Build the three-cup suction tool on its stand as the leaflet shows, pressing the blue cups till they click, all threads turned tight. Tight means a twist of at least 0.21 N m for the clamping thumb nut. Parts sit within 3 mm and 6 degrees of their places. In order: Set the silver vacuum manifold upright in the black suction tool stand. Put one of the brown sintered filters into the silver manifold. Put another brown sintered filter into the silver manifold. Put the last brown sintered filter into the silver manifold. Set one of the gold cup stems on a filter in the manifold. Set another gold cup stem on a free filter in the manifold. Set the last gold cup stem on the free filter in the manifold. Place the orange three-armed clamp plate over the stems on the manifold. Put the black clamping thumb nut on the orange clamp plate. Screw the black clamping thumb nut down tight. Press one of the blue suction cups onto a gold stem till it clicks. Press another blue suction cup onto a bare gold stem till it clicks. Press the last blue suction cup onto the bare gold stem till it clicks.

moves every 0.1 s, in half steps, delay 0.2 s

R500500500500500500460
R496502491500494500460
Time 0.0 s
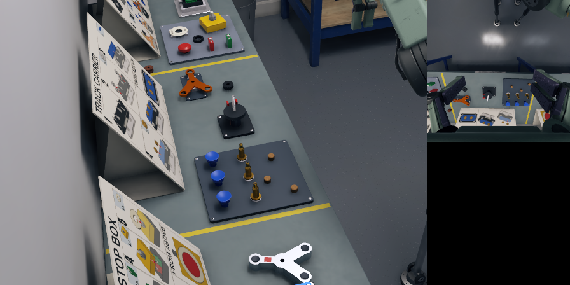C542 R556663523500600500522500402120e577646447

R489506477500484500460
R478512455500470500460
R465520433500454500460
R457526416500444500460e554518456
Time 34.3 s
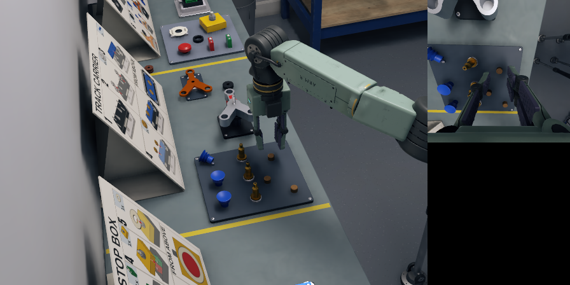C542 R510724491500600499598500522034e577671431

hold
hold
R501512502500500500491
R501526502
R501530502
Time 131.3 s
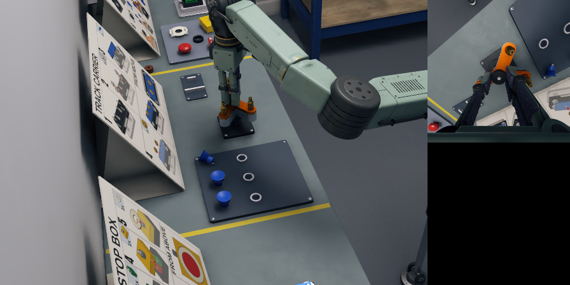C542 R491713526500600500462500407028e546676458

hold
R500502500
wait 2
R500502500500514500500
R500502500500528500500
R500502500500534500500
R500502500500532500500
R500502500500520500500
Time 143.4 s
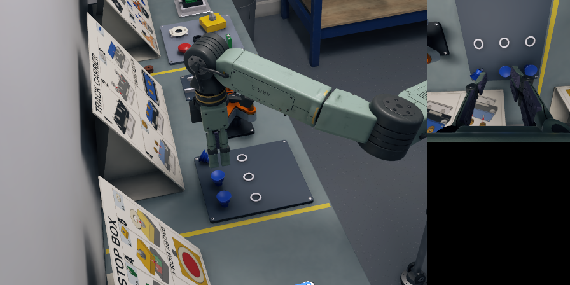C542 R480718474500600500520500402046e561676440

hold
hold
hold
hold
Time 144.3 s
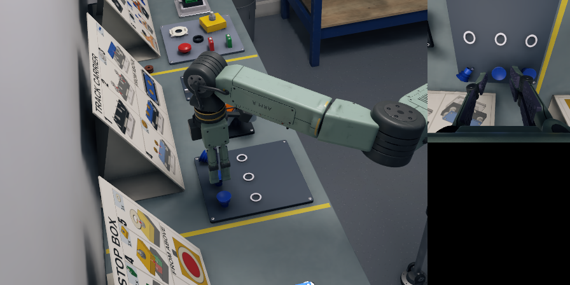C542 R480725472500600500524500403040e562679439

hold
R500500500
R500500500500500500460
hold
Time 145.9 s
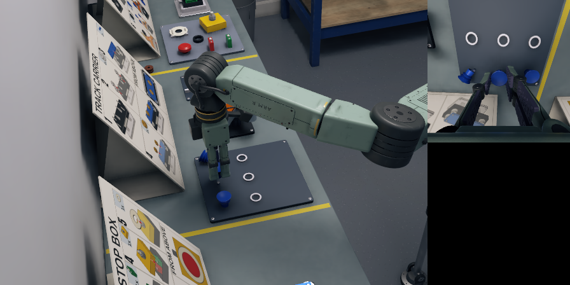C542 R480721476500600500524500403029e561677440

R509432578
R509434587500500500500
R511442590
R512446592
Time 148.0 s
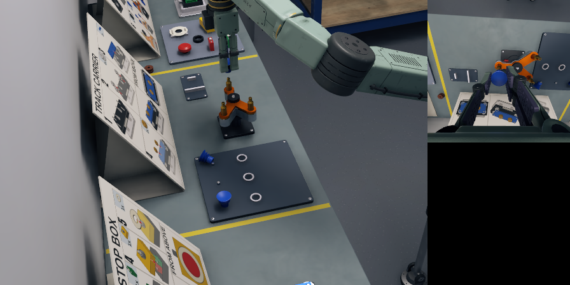C542 R488698538500600500525500403029e544662472

R500520500
R500520500
R500518500
R500516500
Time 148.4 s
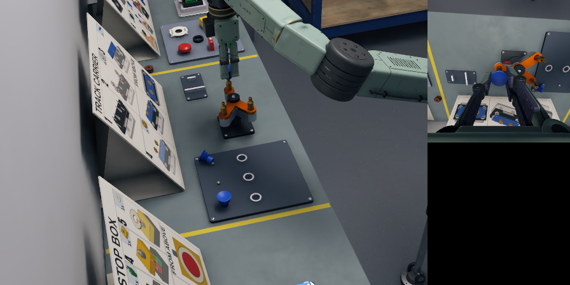C542 R488703538500600500524500403029e544664471

R499518498
R499522498
R500522500
hold
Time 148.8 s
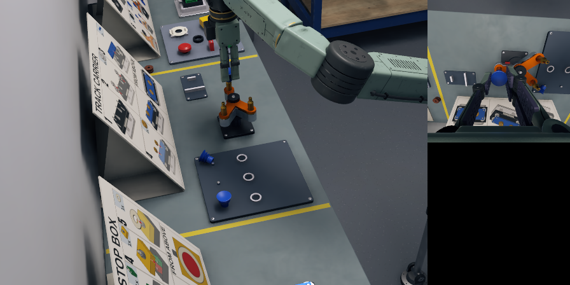C542 R488704538500600500524500403029e544665470

hold
hold
R499506498
R500498500
R500496500
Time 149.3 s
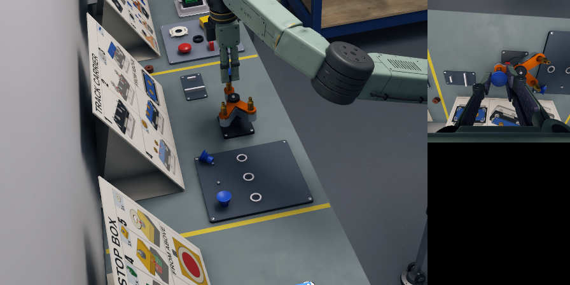C542 R488705538500600500524500403029e544665471

hold
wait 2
R500500500500500500510
hold
hold
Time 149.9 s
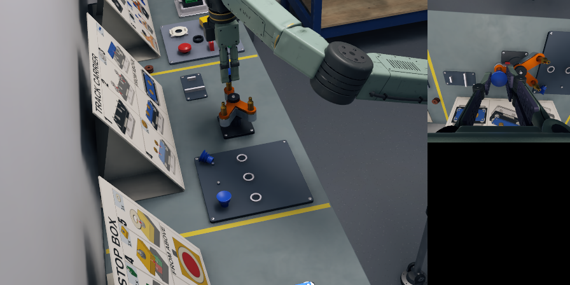C542 R488705538500600500524500403029e544665471

hold
R500496500500500500507
R500480500
R500462496500498500500
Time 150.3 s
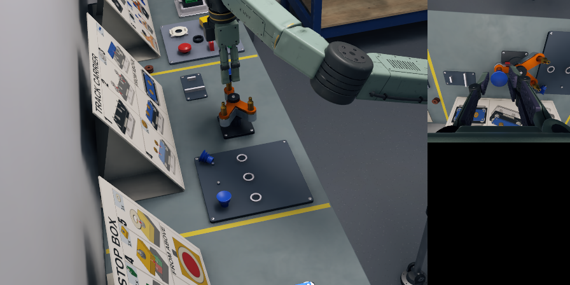C542 R488705538500600500525500403040e544665471

R500454482498490501500
R498456463500482500500
R497472435500476500500e528480466
R494488410500472500500
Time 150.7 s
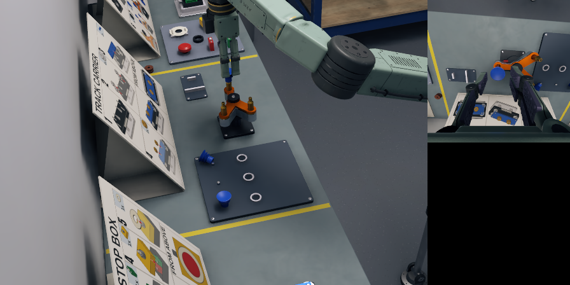C542 R488697536500600500529500404046e546661471

R494504396500470500500
R494514396500470500500
R494524396500468500500
R495526398500468500500
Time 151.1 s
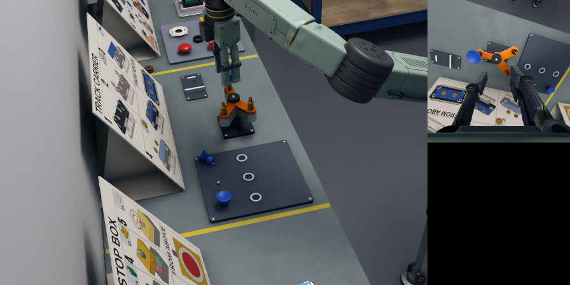C542 R486695516500600500549500413046e553660458

R493530399499468498500
R493534399499468498500
R493536399498468501500
R495538398498468501500
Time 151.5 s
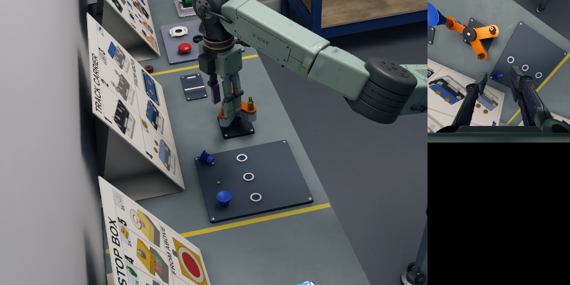C542 R485701494500600500568500427046e560663447

R494542401500468500500
R493544403500468500500
R494546410500470500500e523516473
R496546419498472501500
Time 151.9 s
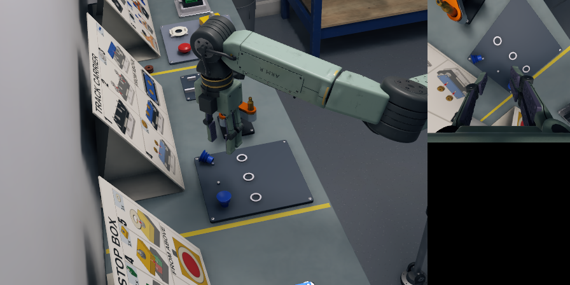C542 R484710472500600500584500446046e567668439

R498542441498478501500
R497532466500486500500
R497516486
R500504496498498501500
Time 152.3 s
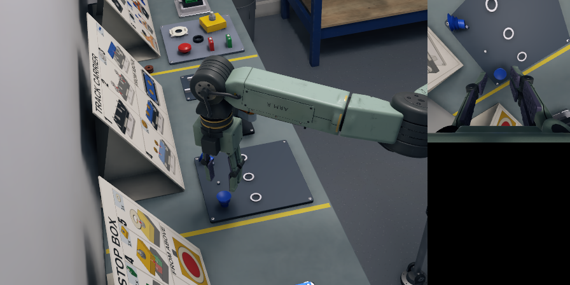C542 R483719457500600500592500462046e570672435

hold
hold
R500518500500500500494
R500536500
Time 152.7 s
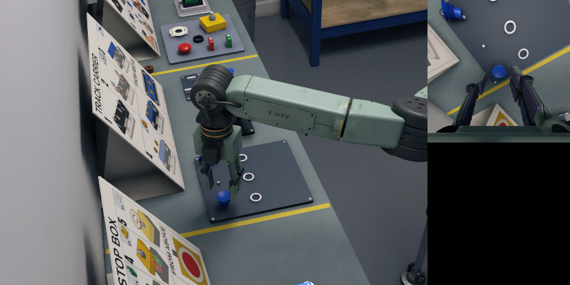C542 R483720456500600500593500464046e570672435

R500542500
R501534502
R501518502
R500506500
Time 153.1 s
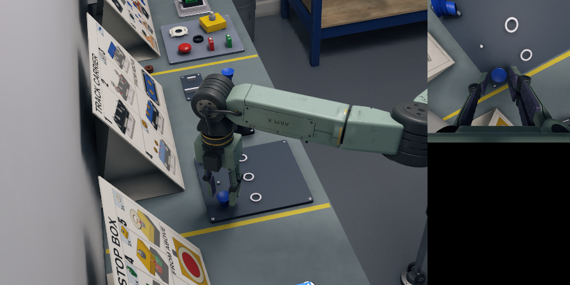C542 R483727456500600500593500464040e570675434

hold
R500500500500500500460
hold
hold
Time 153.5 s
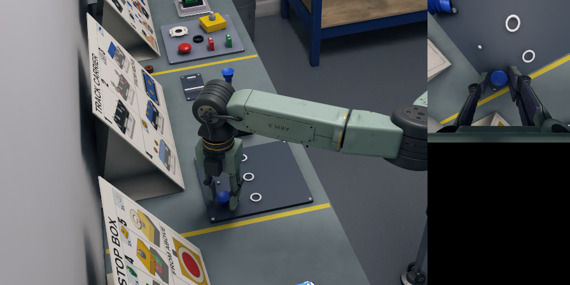C542 R483729456500600500593500464039e570676434

hold
hold
hold
hold
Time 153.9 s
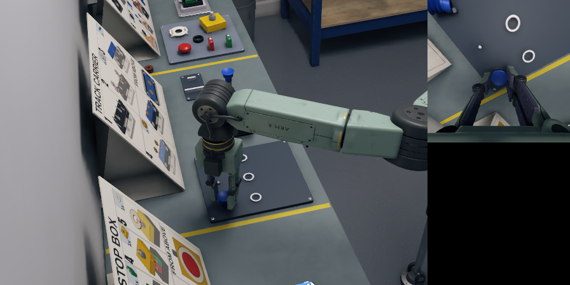C542 R483729456500600500593500464029e570676434

hold
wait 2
R500488500
R501476502
R503466512
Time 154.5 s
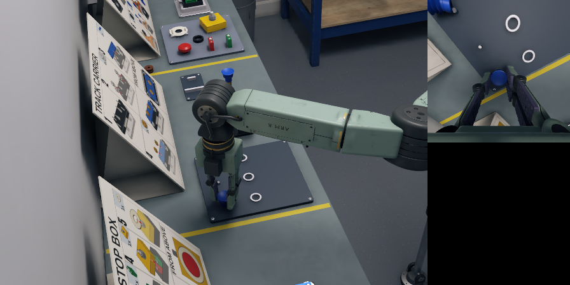C542 R483728456500600500593500464029e570675434

R506462526
R513452545
R519446562
R521444574
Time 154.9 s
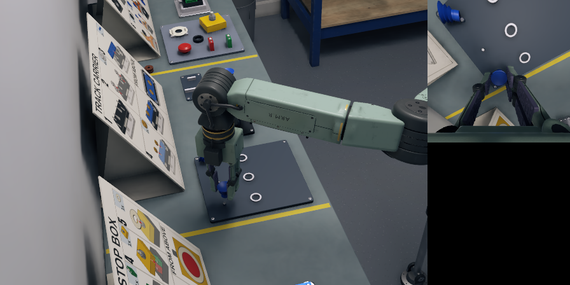C542 R484721460499600500593500464029e570671435

R524446582
R523452584
R525454588
R527458587
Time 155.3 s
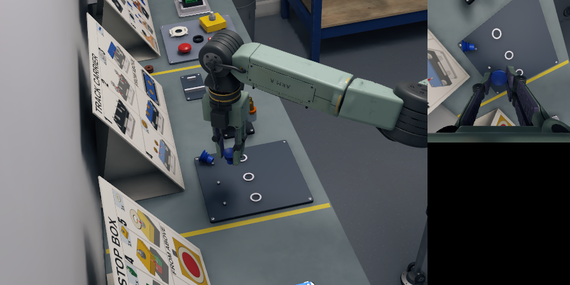C542 R489709476499600499593500464029e569663440

R525462588e477494525
R526464590e471498527
R526468590
R525474588
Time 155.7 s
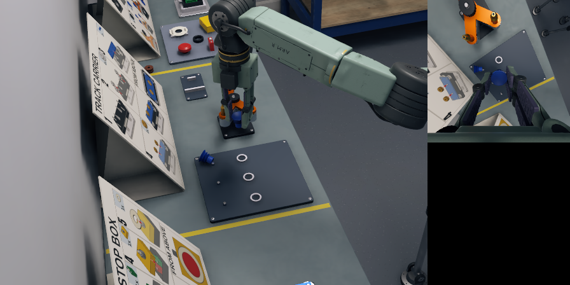C542 R494700496499600499593500464029e565660445

R523484580
R517498558
R510508535502500499500e484510508
R503508516e487516500
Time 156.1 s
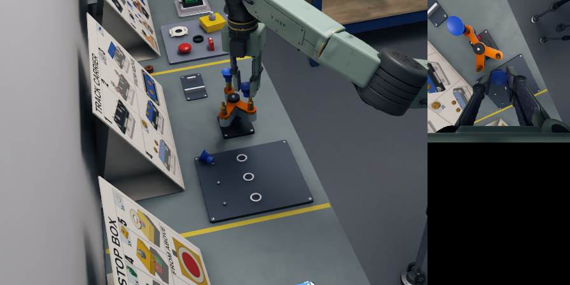C542 R500695513500600499593500464029e561656452

hold
hold
hold
R499512498
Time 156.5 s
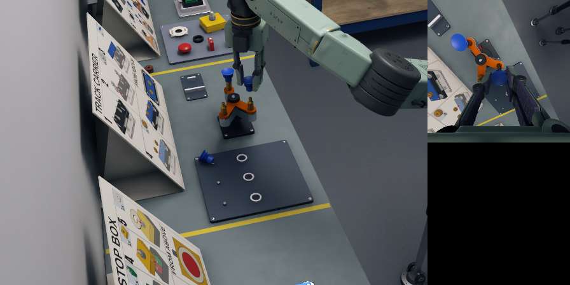C542 R500697517500600500593500464029e559658452

R499524498
R499526498
R499522498
R500520500
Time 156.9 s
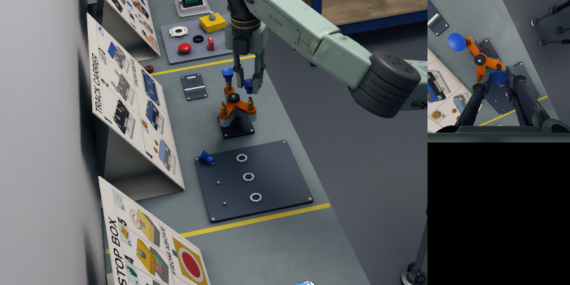C542 R500700516500600500593500464029e559660451

R500520500
R500518500
R500514500
R500518500
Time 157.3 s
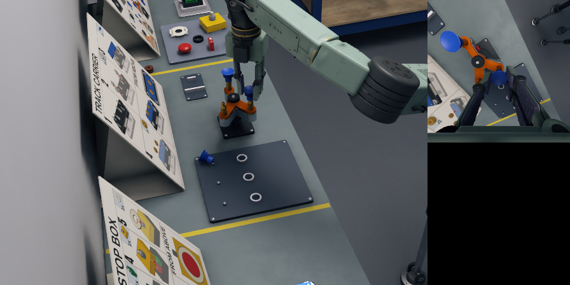C542 R500704516500600500593500464029e559662450

R500522500
R499522498
R499520498499502498500
hold
